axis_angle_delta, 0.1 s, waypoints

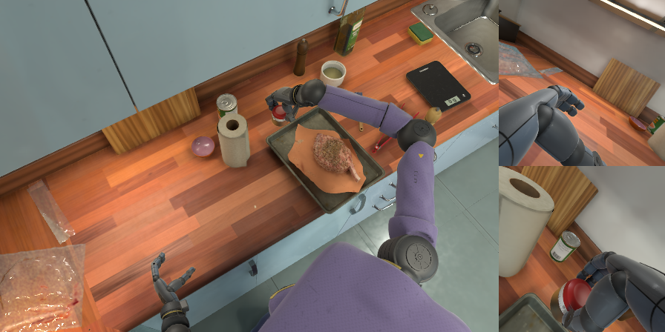R 594 -480 158, -1 0 -100, 99 -12 0, 47, tips 17 9 106, 26 71 107, 7 71 107. L 521 80 84, 30 -89 -34, -95 -32 0, 79, tips 17 7 105, 26 -88 107, 7 -88 107. Camera 194 123 1199, 30 -33 -89, -76 -65 -1

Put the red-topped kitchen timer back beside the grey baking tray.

right position: 4.0 -3.1 -4.0; rotation: -0.01 -0.01 1.00 10.2; gripper: 3.2; thumb: 0.0 2.4 -0.4; index: 0.0 -1.7 -0.4; middle: 0.0 -1.1 -0.2
left position: 0.1 0.1 -0.1; rotation: 0.24 -0.97 0.09 0.2; gripper: 8.0; thumb: 0.0 0.0 0.0; index: 0.0 0.0 0.0; middle: 0.0 0.0 0.0
